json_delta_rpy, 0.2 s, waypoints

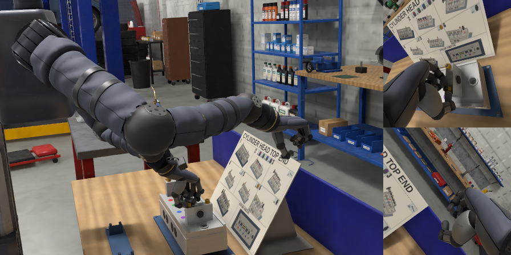R 665 -277 1094, 39 -4 -92, 87 33 35, 12, tips 17 28 107, 17 66 108, 6 43 74, -9 40 66, -21 39 59. L 412 -109 924, 0 -1 -100, -92 -39 1, 8, tips 17 -31 106, 18 -63 108, 7 -43 74, -10 -40 66, -21 -39 60. Base. Camera 53 -1274 1452, 30 92 -23, 95 -32 -5

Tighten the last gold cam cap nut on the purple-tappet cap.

{"right": {"position": {"x": 0.7, "y": 0.3, "z": -0.4}, "thumb": {"thumb_x": -0.4, "thumb_y": -0.2, "thumb_z": 0.2}, "index": {"index_x": -0.1, "index_y": -0.1, "index_z": 0.0}, "middle": {"middle_x": 0.0, "middle_y": 0.3, "middle_z": 0.0}, "ring": {"ring_x": 0.0, "ring_y": -0.1, "ring_z": 0.0}, "little": {"little_x": 0.4, "little_y": 0.0, "little_z": -0.4}}, "left": {"position": {"x": 0.0, "y": 1.1, "z": -0.5}, "rotation": {"roll": 0.9, "pitch": 0.1, "yaw": 4.8}, "grip": 0.06, "thumb": {"thumb_x": 0.1, "thumb_y": 0.2, "thumb_z": -0.1}, "index": {"index_x": 0.0, "index_y": 4.9, "index_z": 0.0}, "middle": {"middle_x": 0.0, "middle_y": -0.4, "middle_z": -0.1}, "little": {"little_x": 0.2, "little_y": 0.0, "little_z": 0.2}}}
